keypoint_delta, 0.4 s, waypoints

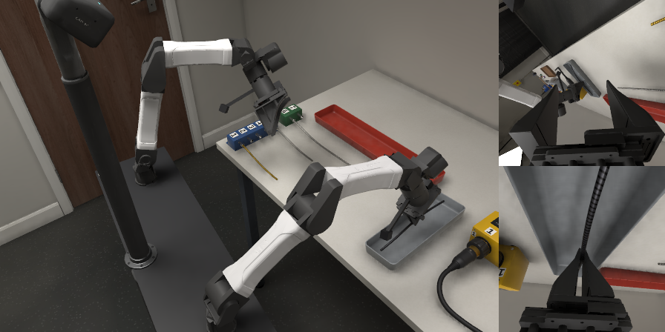R 348 997 907, 38 86 32, -64 0 77, 4. L -19 822 1129, 42 67 -61, 10 64 76, 75. Camera 1036, -6 64 77, 100 10 0

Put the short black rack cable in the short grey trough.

R504515500496501503502502496 L500500500499498496500503503
